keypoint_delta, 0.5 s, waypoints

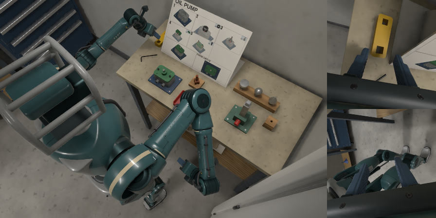R -6 1055 227, -39 75 53, 68 62 -38, 50. L -146 1018 922, 40 89 22, 77 -20 -60, 49. Base. Camera 1100, -9 90 42, 100 9 0

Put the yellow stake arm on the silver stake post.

R500500500 L526556515494504502493501500 B500500500
